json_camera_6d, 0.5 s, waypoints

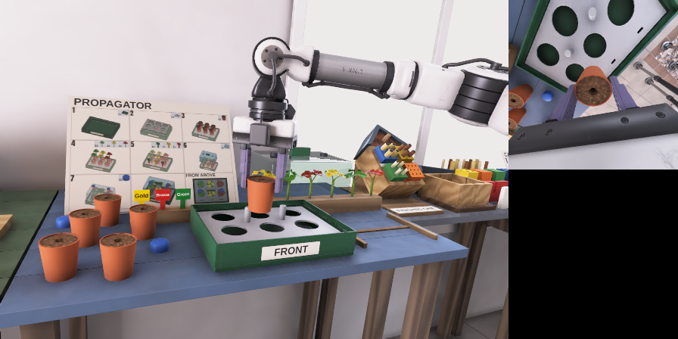R 14 26 637, -7 98 21, 95 13 -29, 55. Base. Camera 301, 8 -97 -21
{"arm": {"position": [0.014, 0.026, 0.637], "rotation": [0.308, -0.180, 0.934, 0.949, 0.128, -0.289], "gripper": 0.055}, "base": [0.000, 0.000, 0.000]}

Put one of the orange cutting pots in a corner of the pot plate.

{"arm": {"position": [0.111, 0.037, 0.707], "rotation": [0.309, -0.178, 0.934, 0.949, 0.124, -0.290], "gripper": 0.045}, "base": [0.000, 0.000, 0.000]}
